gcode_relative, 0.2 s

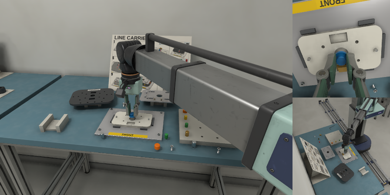R 522 -619 903, 0 0 -100, 99 -12 0, 16. Base. Camera 385 -22 1279, 12 -88 -46, -99 -14 0

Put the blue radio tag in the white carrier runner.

G91 G1 X0.1 Y0.1 Z-9.2 A0.0 B0.0 C0.0 S8.3
